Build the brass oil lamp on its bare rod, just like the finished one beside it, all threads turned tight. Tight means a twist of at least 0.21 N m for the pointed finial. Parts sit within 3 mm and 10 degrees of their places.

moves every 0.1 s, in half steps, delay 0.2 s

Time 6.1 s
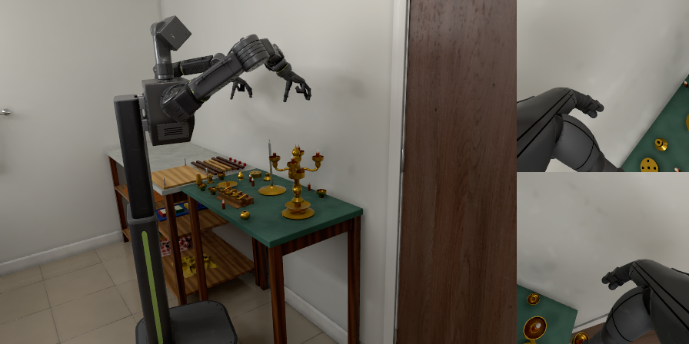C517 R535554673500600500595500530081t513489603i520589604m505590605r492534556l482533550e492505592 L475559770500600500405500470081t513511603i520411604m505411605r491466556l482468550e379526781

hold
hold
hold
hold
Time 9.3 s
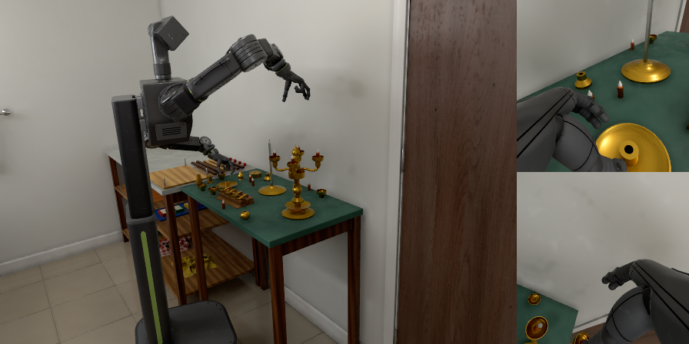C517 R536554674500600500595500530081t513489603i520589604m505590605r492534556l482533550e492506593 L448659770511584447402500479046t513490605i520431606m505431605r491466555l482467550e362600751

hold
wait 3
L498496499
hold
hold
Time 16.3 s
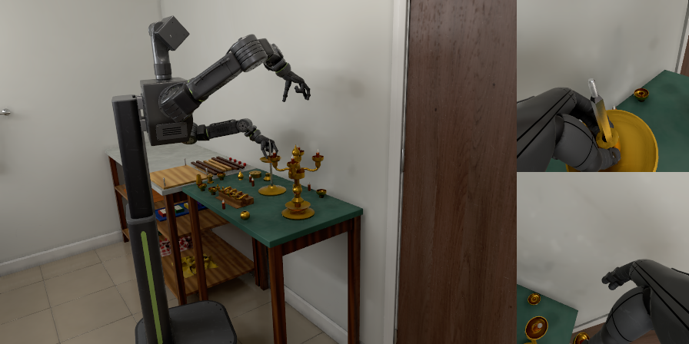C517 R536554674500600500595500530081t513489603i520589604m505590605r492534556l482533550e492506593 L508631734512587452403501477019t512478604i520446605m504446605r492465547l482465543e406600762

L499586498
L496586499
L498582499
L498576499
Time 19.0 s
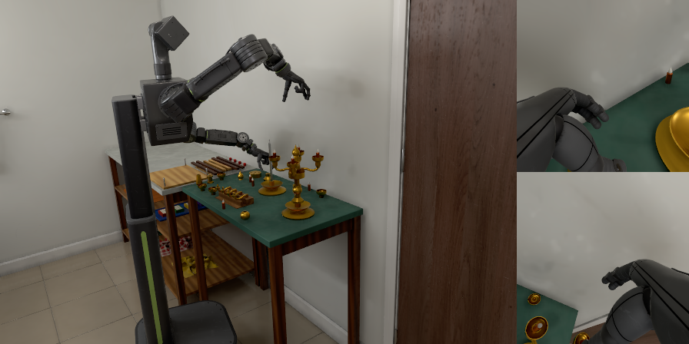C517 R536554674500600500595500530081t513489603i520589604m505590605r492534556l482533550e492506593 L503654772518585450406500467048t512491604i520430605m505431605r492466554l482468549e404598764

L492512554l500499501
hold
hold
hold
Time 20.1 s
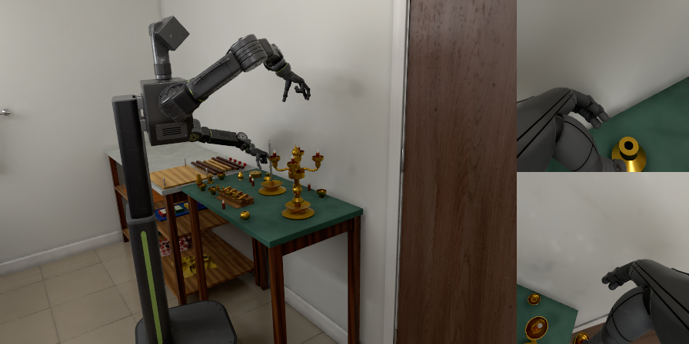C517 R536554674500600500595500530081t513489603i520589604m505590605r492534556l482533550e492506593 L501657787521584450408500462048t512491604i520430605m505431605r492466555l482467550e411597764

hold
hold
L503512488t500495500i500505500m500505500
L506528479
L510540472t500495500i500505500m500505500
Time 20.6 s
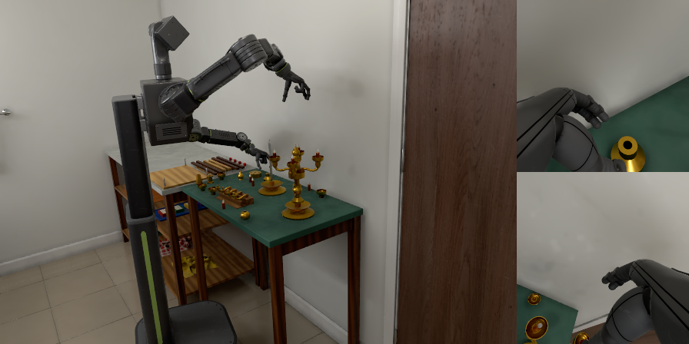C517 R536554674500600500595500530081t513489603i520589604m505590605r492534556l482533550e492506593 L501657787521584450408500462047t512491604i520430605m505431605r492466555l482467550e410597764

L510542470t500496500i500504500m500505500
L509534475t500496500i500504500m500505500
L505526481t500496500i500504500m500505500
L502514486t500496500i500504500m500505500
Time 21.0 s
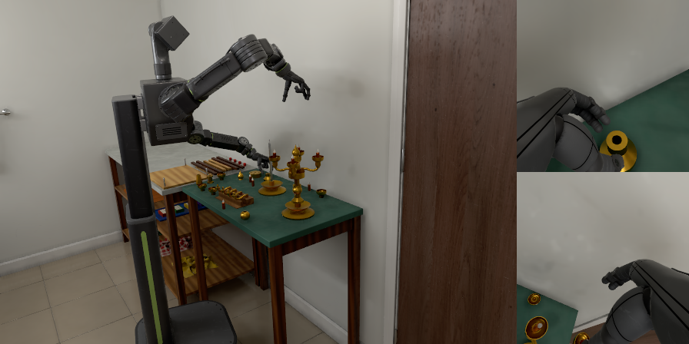C517 R536554674500600500595500530081t513489603i520589604m505590605r492534556l482533550e492506593 L503664783521584450408500462035t512485604i520437605m505438605r492466555l482467550e413599761

Lt500496500i500504500m500505500
Lt500496500i500504500m500505500
Lt500496500i500504500m501500500
Lt500495500m500499500
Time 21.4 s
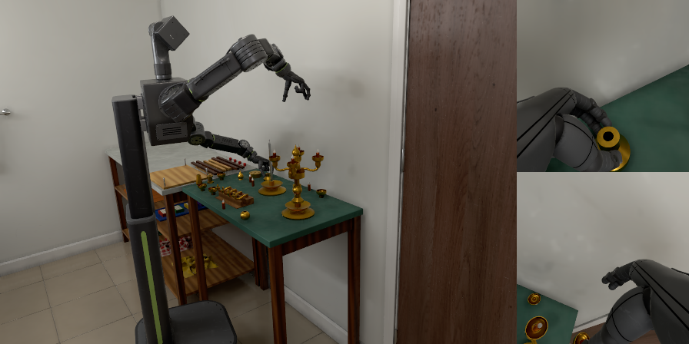C517 R536554674500600500595500530081t513489603i520589604m505590605r492534556l482533550e492506593 L503667781521584450408500462025t512480605i520442605m505443605r492466555l482467550e415600759

Lt500501500i500504501
Lt500496499i500501500m500503499
Lt501489497i499504498m500507498r500500498l500500498
Lt502483495i499506497m500508497
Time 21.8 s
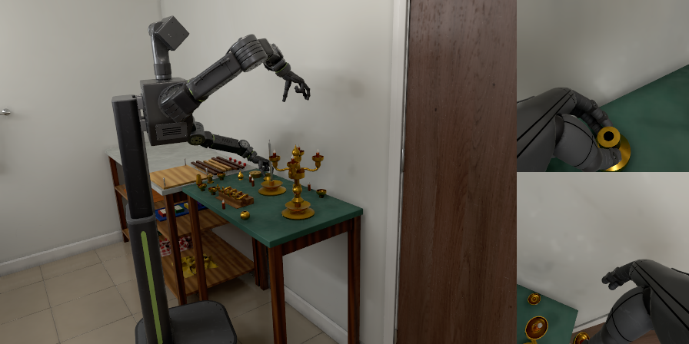C517 R536554674500600500595500530081t513489603i520589604m505590605r492534556l482533550e492506593 L503667781521584450408500462023t513479605i520444606m505443605r492466555l482467550e415600759

Lr500500498l501500498
L498496499i499506498m499508497r500500498l501500498
L498494499t501484495i499507498r499500498
L500482500m500509497r499500498l500500498
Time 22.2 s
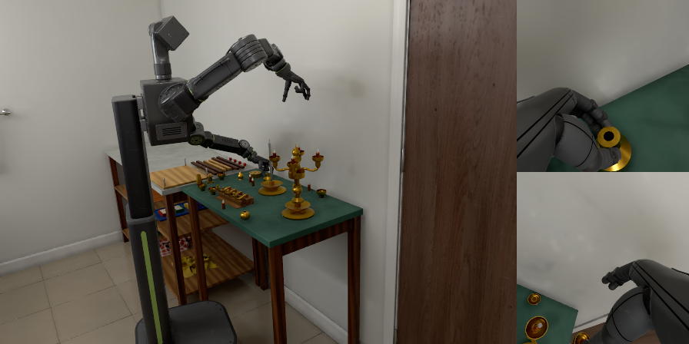C517 R536554674500600500595500530081t513489603i520589604m505590605r492534556l482533550e492506593 L503667781521584450408500462020t513478604i520445605m506444605r492466553l482467548e415600759

L498460499t501484495r500500498l500500498
L499438496t501483495i499508498r500500498
L498424491500502500500m499508497r500500498l500500498
L501410482500506500500r500500498e467472537
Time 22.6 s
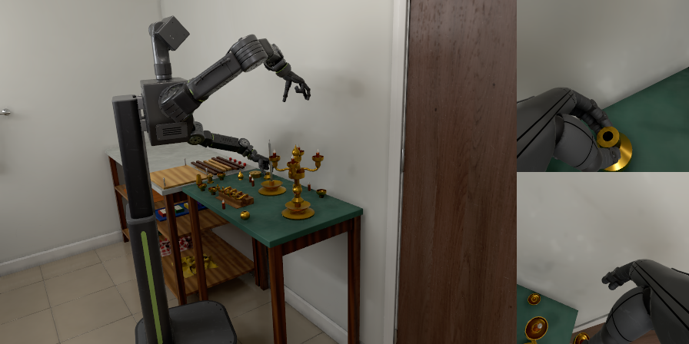C517 R536554674500600500595500530081t513489603i520589604m505590605r492534556l482533550e492506593 L504663781521584450408500462020t513477604i520445605m506445605r492466551l482467546e414600760

L505392472500508500500e469464539
L507380460500510500500e472460540
L507374452500510500500r500499499l500499499e475458537
L506372446500508500500e480458534
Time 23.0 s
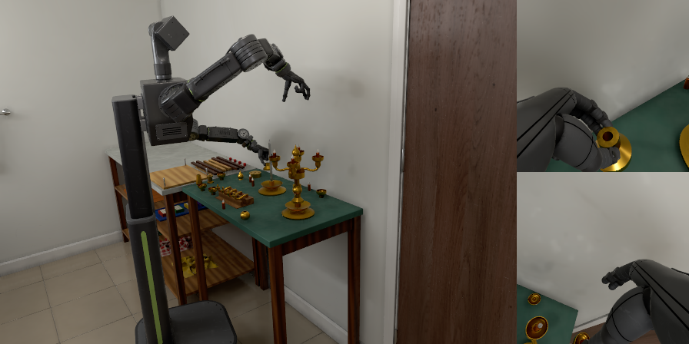C517 R536554674500600500595500530081t513489603i520589604m505590605r492534556l482533550e492506593 L504649778519584450407500464020t512477604i520444605m505445605r492466549l482467544e407596765

L506370439500506500500e487460532
L505372435e493462527
L505374429r500499499l500499499e498466524
L502378424498498499500
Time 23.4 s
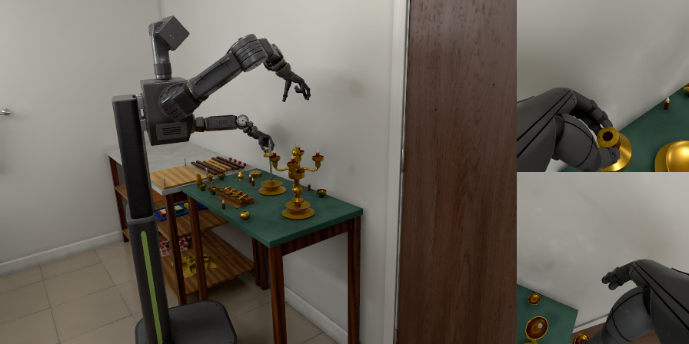C517 R536554674500600500595500530081t513489603i520589604m505590605r492534556l482533550e492506593 L506628770517585450405500468019t512477604i520444605m505445605r492465548l482466543e402589771

L501382419498496499500
L501390411500494500500
L501396405500492500500
L501412397498490499500
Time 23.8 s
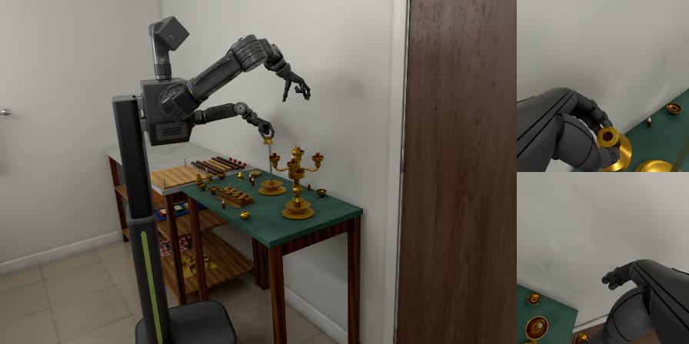C517 R536554674500600500595500530081t513489603i520589604m505590605r492534556l482533550e492506593 L506609758517585450406500467019t512477604i520444605m505445605r492464547l481465542e402584775

L501434390
L500468401497494497500
L501504428
L501522459
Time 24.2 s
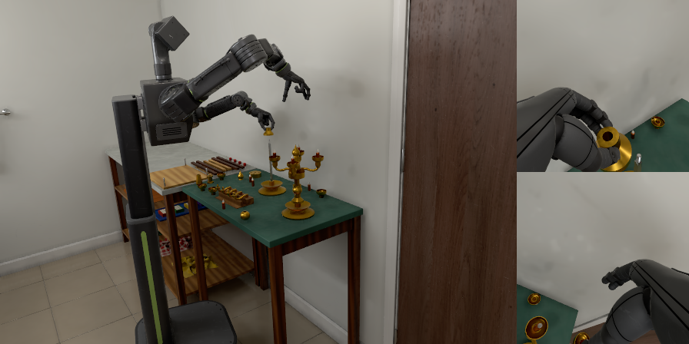C517 R536554674500600500595500530081t513489603i520589604m505590605r492534556l482533550e492506593 L507596741520585450407499462019t512477604i520444605m505445605r492464547l481465542e407583775

L498520483
hold
hold
hold
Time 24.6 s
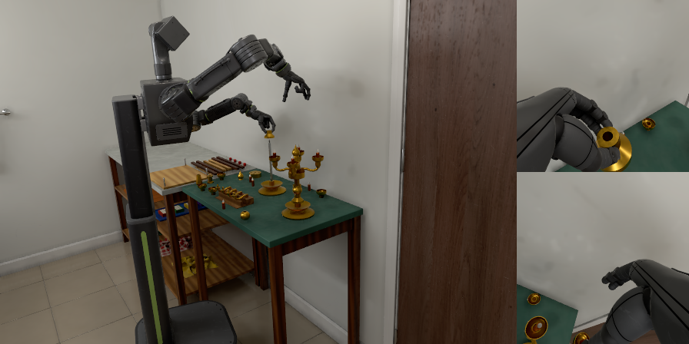C517 R536554674500600500595500530081t513489603i520589604m505590605r492534556l482533550e492506593 L508598734521584450408500461019t512477604i520444605m505445605r492464547l481465542e409587772

hold
L497498497506500500500
L497500495512498501500
L497506495516496500500
L497512495515496500500
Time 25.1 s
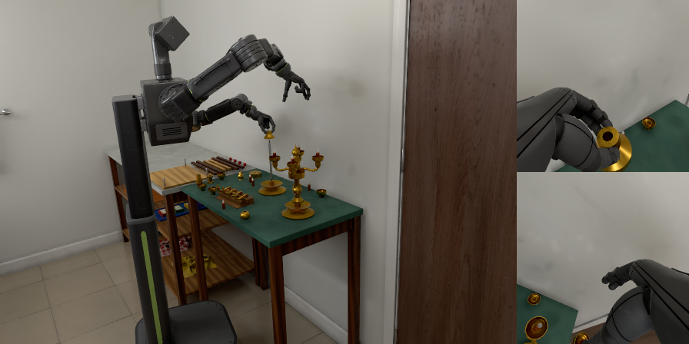C517 R536554674500600500595500530081t513489603i520589604m505590605r492534556l482533550e492506593 L507599734521585451408501461019t512477604i520444605m505445605r492464547l481465542e409587772

L497520497
L497528497
L498534499502500501500
L498538499
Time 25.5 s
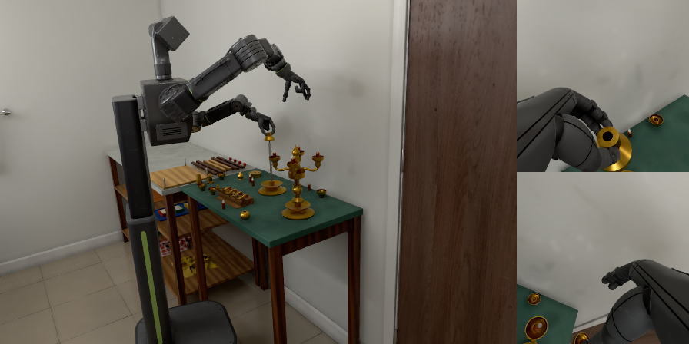C517 R536554674500600500595500530081t513489603i520589604m505590605r492534556l482533550e492506593 L507602734522588458409503460019t512477604i520444605m505445605r492464547l481465542e410587772

L498550499
L497564497
L497576497
L497582497
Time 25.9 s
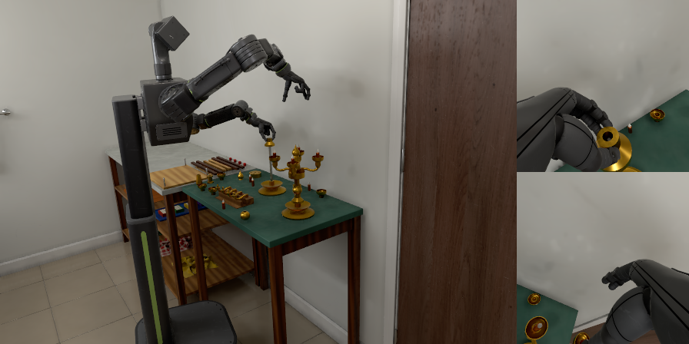C517 R536554674500600500595500530081t513489603i520589604m505590605r492534556l482533550e492506593 L507609734521588458408503460019t512477604i520444605m505445605r492464547l481465542e408590770

L496584499
L496586499
L498586499
L499586498
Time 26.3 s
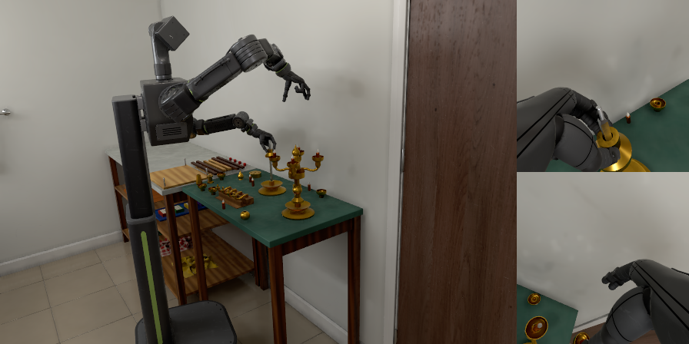C517 R536554674500600500595500530081t513489603i520589604m505590605r492534556l482533550e492506593 L507621734521588458408503460019t512477604i520444605m505445605r492464547l481465542e405594768

L497584497
L497582497
L496580499
L498574499
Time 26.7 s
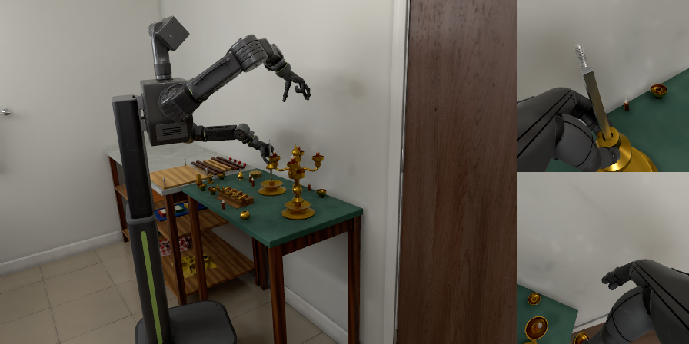C517 R536554674500600500595500530081t513489603i520589604m505590605r492534556l482533550e492506593 L507638734521588458408503460019t512477604i520444605m505445605r492464547l481465542e404599764

L498560499
L496546499
L496526499
hold
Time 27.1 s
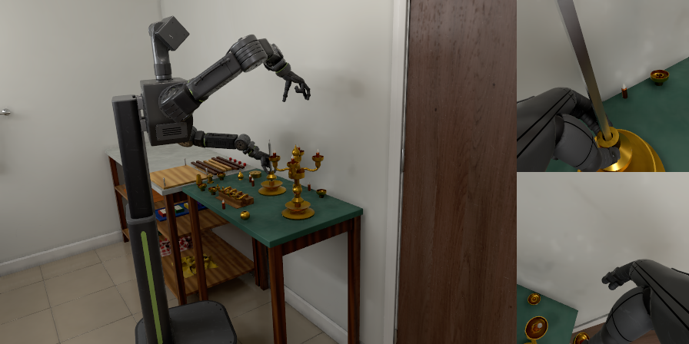C517 R536554674500600500595500530081t513489603i520589604m505590605r492534556l482533550e492506593 L507650734521588458408503460019t512477604i520444605m505445605r492464547l481465542e403602760

hold
hold
hold
Lt501488497i499507498m500506498
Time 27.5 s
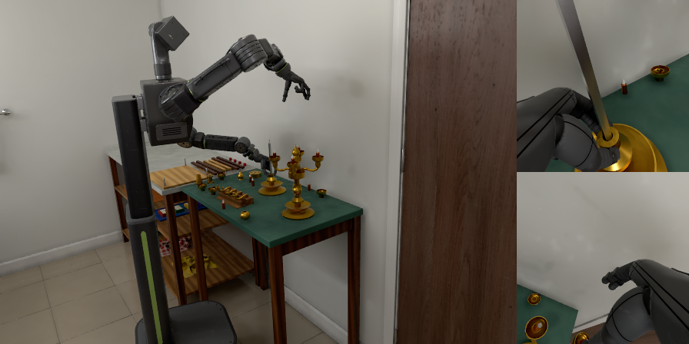C517 R536554674500600500595500530081t513489603i520589604m505590605r492534556l482533550e492506593 L507652734522588458408503460019t512477604i520444605m505445605r492464547l481465542e403603759

L498496499t500496499i500502499m500502499
L498492501t500501500i500499500m500499500
L496486505t500501500i500498500e501488511
L490466514t500502500i500498500m500498500e494478521
L482448522501498498500t500502500i500498500m500497500e485470531
L467428530501494496500t500505500i500495500m500494500r500501501l500500501e465466538
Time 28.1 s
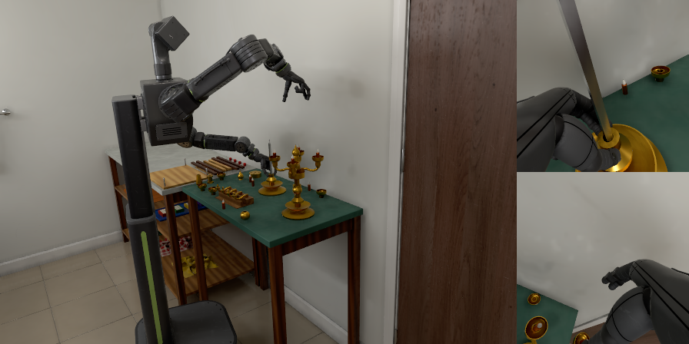C517 R536554674500600500595500530081t513489603i520589604m505590605r492534556l482533550e492506593 L507652734522588458408503460023t512479604i520443605m505444605r492464547l481465542e403603759

L452414532502490494500t500511500i500489500m500489500r500502503l501502502
L434402528505486491500t500515500i500484500m500485500r500501505l500501503
L421396516505484489500t501515500i500486500m500486500r500501504l501501505
L415400485503486488500l500501504
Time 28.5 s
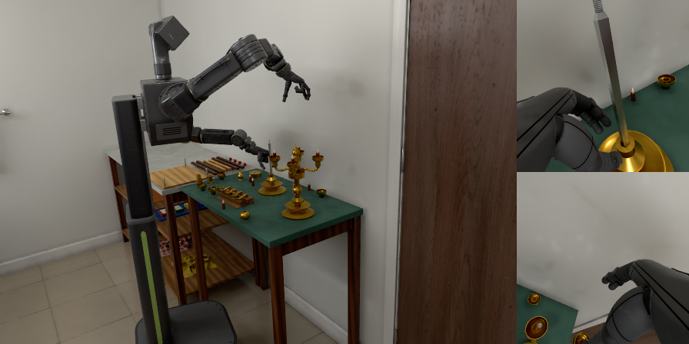C517 R536554674500600500595500530081t513489603i520589604m505590605r492534556l482533550e492506593 L503642739524588459410505457034t512484604i520437605m505437605r492465548l482465543e398598765

L416414450503492490500r500500502l500501503
L433448411500500494500r500500502l500501502
L451480385497508495500
L469512369494512498500r500500502
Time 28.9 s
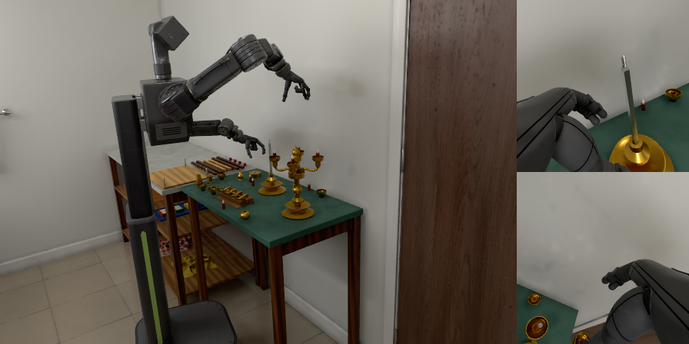C517 R536554674500600500595500530081t513489603i520589604m505590605r492534556l482533550e492506593 L490625738533587464414512450062t513498604i520424605m505424605r492466552l482467548e384591769

L481530364493516502500
L487544366493516504500
L490552369493516504500e524564428
L490558371495514505500l500499501e521560423
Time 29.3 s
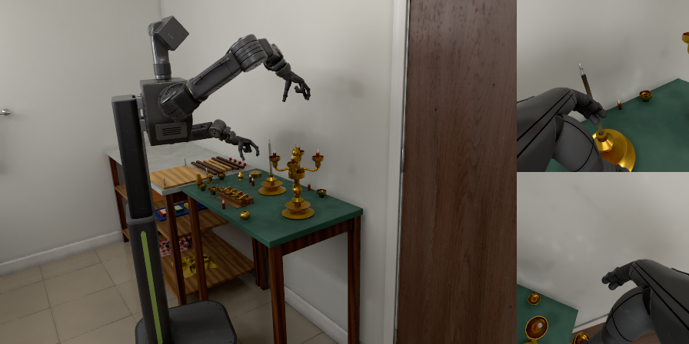C517 R536554674500600500595500530081t513489603i520589604m505590605r492534556l482533550e492506593 L484625718532586460412512455063t513499604i520423605m505424605r492466555l482468549e383600761

L490562371495512505500e518554420
L487566374495510505500e513550414
L486568376495510505500
L481572379494508507500
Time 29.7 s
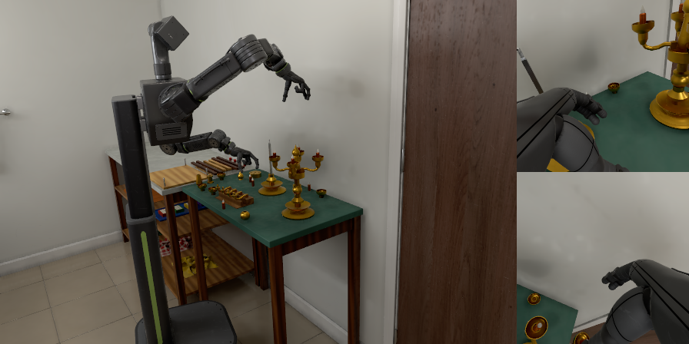C517 R536554674500600500595500530081t513489603i520589604m505590605r492534556l482533550e492506593 L482634697526585455408508462063t513499604i520423605m505424605r492466555l482467550e386610748

L476574382494504507500
L471576386495500505500
L465576393495496505500
L463566407497494503500
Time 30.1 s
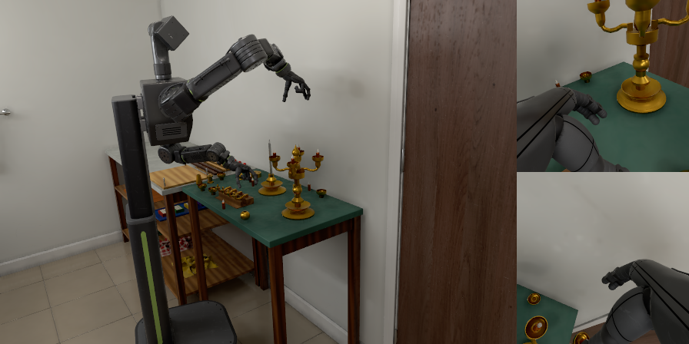C517 R536554674500600500595500530081t513489603i520589604m505590605r492534556l482533550e492506593 L480646677521585451406504465063t513499604i520423605m505424605r492466555l482467550e386617733

L466552427497494503500
L477532454
hold
hold
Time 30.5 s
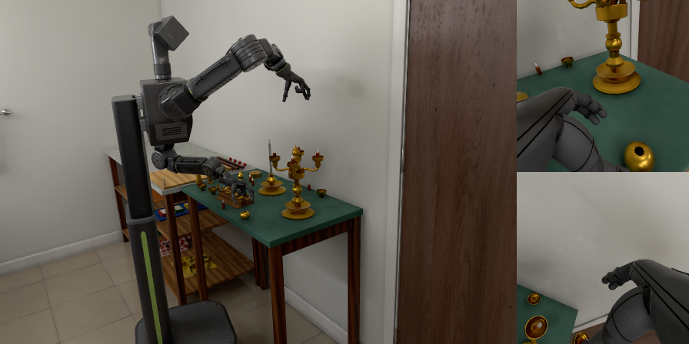C517 R536554673500600500595500530081t513489603i520589604m505590605r492534556l482533550e492506593 L475658660521584450407501463063t513499604i520423605m505424605r492466555l482467550e382620718

hold
L498500501
hold
hold
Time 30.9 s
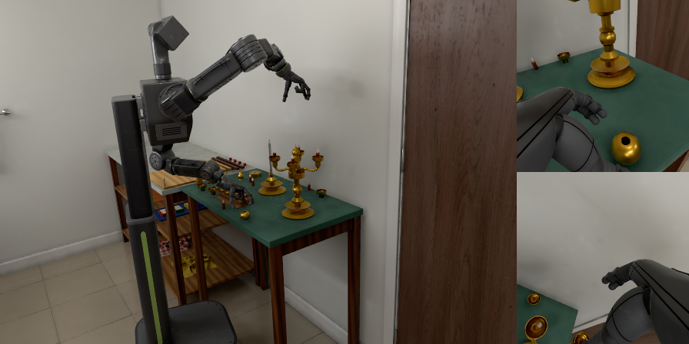C517 R536554673500600500595500530081t513489603i520589604m505590605r492534556l482533550e492506593 L473660658521584450407500462063t513499604i520423605m505424605r492466555l482467550e381620715

hold
L497500503
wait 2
L499500502
hold
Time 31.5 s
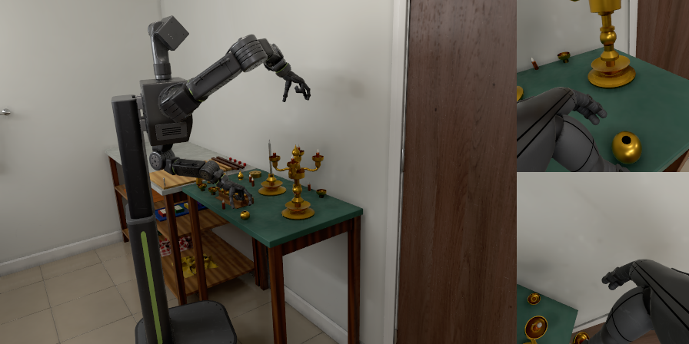C517 R536554673500600500595500530081t513489603i520589604m505590605r492534556l482533550e492506593 L473660658520584450407500462063t513499604i520423605m505424605r492466555l482467550e381620715

hold
L503514490t500494500i500506500m500505500e510502494
L507530483e516504486
L511540476i500506500m500505500e519506476
L509542474t500495500i500506500m500505500e518504474
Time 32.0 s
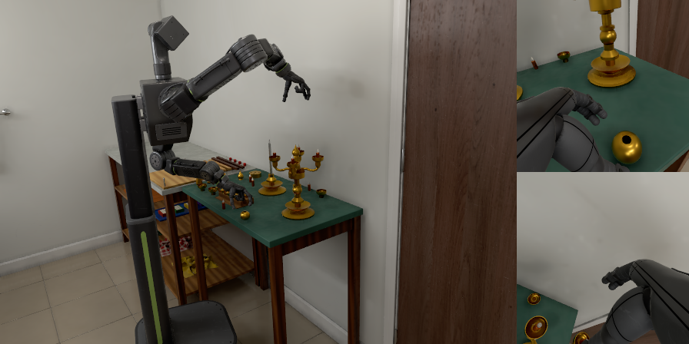C517 R536554673500600500595500530081t513489603i520589604m505590605r492534556l482533550e492506593 L474662657520584450407500462058t513496604i520426605m505426605r492466555l482467550e381620715

L508534477t499495500i500505500m500505500
L505526483t499495500i500505500m500505500
L503516490t500495500i500505500m500505500
Lt500496500i500505500m501505500
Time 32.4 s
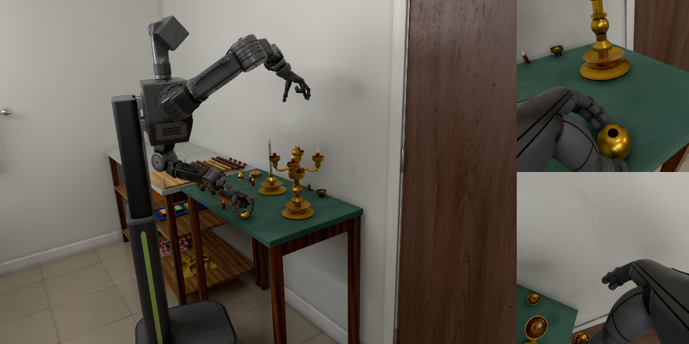C517 R536554673500600500595500530081t513489603i520589604m505590605r492534556l482533550e492506593 L476668653520584450407500462045t513490604i520433605m505432605r492466555l482467550e384621711

L498502499t500496500i500499500m501505500
Lt500501500i500500501m501500500
Lt500494499i500503499m500502499l501500499
Lt501487498i499507499m499506498r500500498l501500498
hold
Lt501488498i499507499m500507498r500500497l500500498
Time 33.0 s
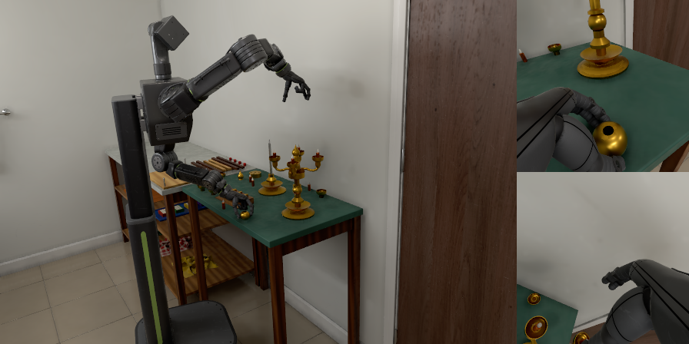C517 R536554673500600500595500530081t513489603i520589604m505590605r492534556l482533550e492506593 L476670653521584450407500462039t513487604i520436606m506436605r492466555l482467550e385621710

Lt501488498m500507499l500500498
Lm500506499r500500498
Lr500500498l500500498
L498494501
L498480501r500500498l500500498
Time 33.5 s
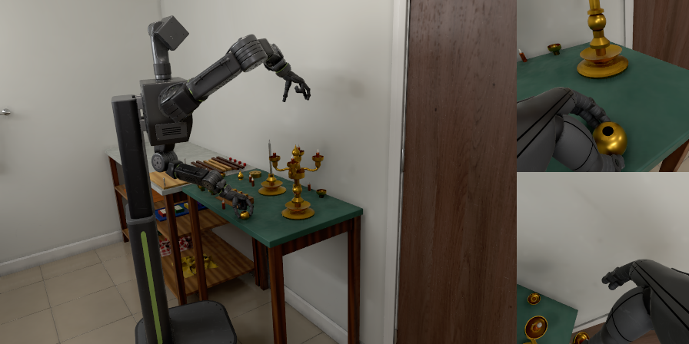C517 R536554673500600500595500530081t513489603i520589604m505590605r492534556l482533550e492506593 L476670652520584450407500462036t513486604i520437605m505437605r492466551l482467547e385621710

L498460501
L500440506t501486498m500506498r500499498l500499498
L504428518t501485497i500507499m500507498
L511420536498500499500t501483497i500508499m500508498e510500540
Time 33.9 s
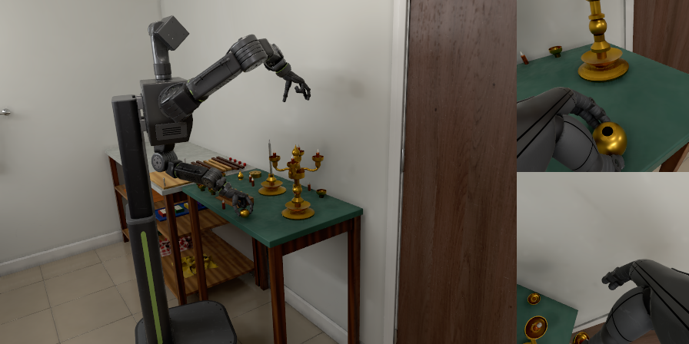C517 R536554673500600500595500530081t513489603i520589604m505590605r492534556l482533550e492506593 L476666653521584450407500462036t512486604i520437605m505437605r492466549l482467545e384621710

L519412561496500499500t501482496i499509498r499499499l500499499
L526406580494502498500t502482496
L530400589m500509497
L534396590496502499500i499509499r500499499
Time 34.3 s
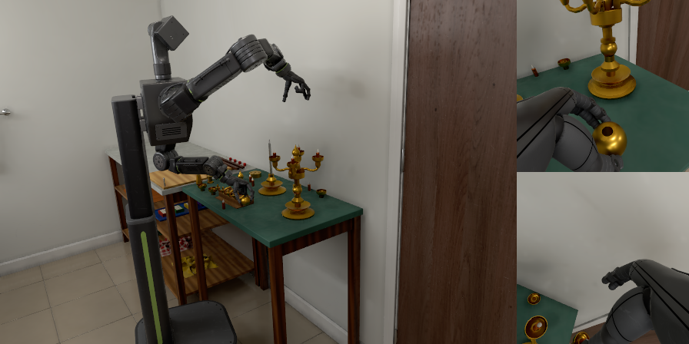C517 R536554673500600500595500530081t513489603i520589604m505590605r492534556l482533550e492506593 L478653659521583449408500462035t511485604i520437605m505437605r492465548l482465543e385621715

L534394588e546486575
L535394586499500498500e550482574
L535394586
L536394587
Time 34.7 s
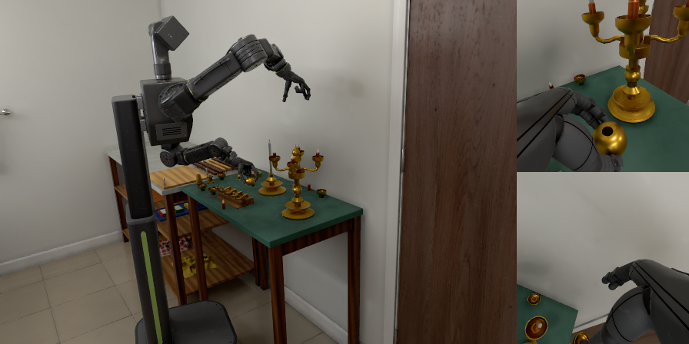C517 R536554674500600500595500530081t513489603i520589604m505590605r492534556l482533550e492506593 L484636674520582447407499463035t512485604i520437606m505437605r492464547l482465543e390619728

L538396589
L540398590e562464569
L541402594e566442593
L542408596e564416617
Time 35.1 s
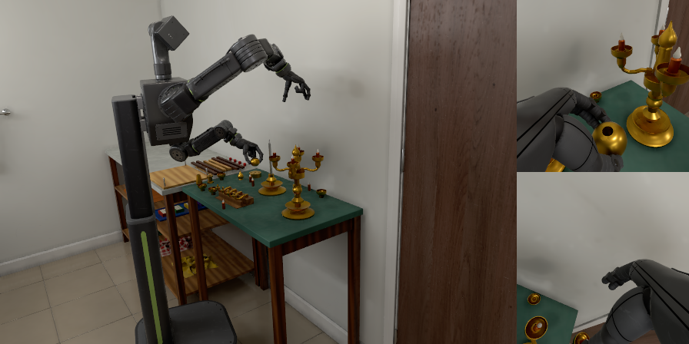C517 R536554674500600500595500530081t513489603i520589604m505590605r492534556l482533550e492506593 L490619689521582447407500463035t512485604i520437606m505437605r492464547l482465543e399616739

L542414603502498501500e554392631
L542426611504498501500e537380624
L542438619e516392600
L541454625504498501500e499416572
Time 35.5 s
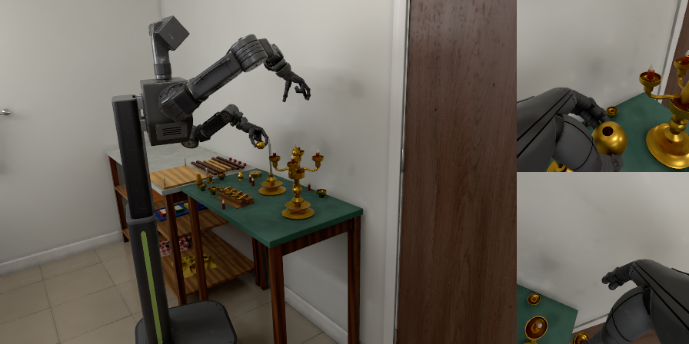C517 R536554674500600500595500530081t513489603i520589604m505590605r492534556l482533550e492506593 L498605705521582447407500463035t512485604i520437606m505437605r492464547l482465543e409604757

L539470625e489438549
L532492610504498501500
L522516581
L512526549
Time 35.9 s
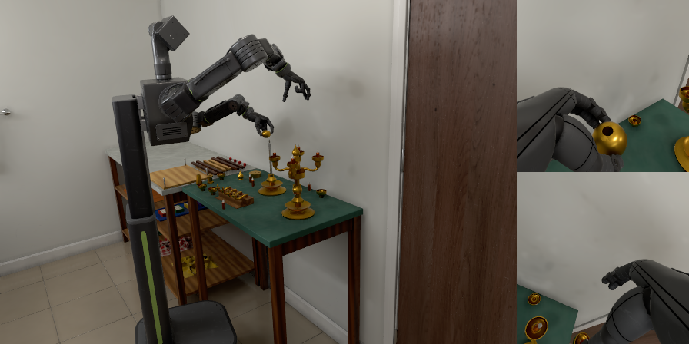C517 R536554674500600500595500530081t513489603i520589604m505590605r492534556l482533550e492506593 L505598726520583449407499462035t512485604i520437606m505437605r492464547l482465543e410588771

L504520522t504482496m500509498
hold
hold
hold
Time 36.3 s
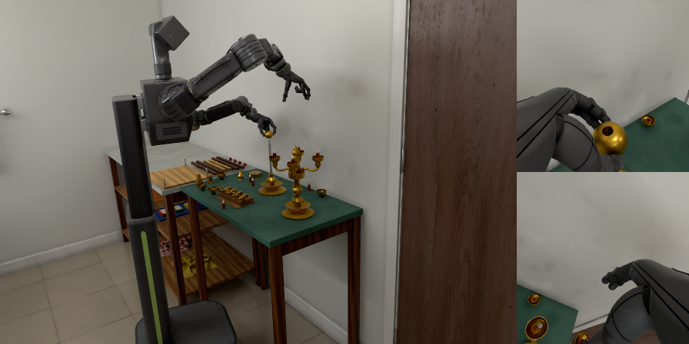C517 R536554674500600500595500530081t513489603i520589604m505590605r492534556l482533550e492506593 L507602734520584450408499462035t513485604i520437606m505437605r492464547l482465543e408586773

hold
Lt501482497
hold
L497496495
hold
